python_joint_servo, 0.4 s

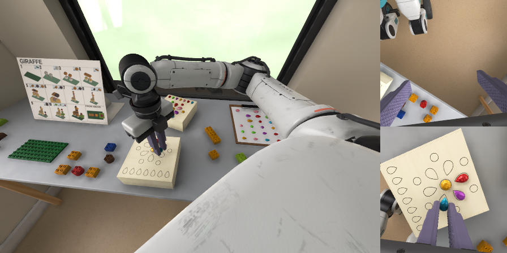R joints 85 35 -77 114 90 -101 -118, 393 -117 103, 0 0 -100, 28 -96 0, 16. L joints 131 61 -93 111 -58 113 -125, 344 290 298, 0 0 -100, 0 100 0, 128. Torso joints 239. Base. Head -37 46. Camera 134 -49 469, 55 -42 -72, -61 -80 0
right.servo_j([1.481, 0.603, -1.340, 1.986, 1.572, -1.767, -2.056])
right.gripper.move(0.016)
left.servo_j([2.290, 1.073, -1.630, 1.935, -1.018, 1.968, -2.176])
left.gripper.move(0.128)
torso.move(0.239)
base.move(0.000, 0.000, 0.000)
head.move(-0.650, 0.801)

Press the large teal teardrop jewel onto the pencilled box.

right.servo_j([1.479, 0.603, -1.341, 1.990, 1.568, -1.764, -2.057])
right.gripper.move(0.000)
head.move(-0.649, 0.801)
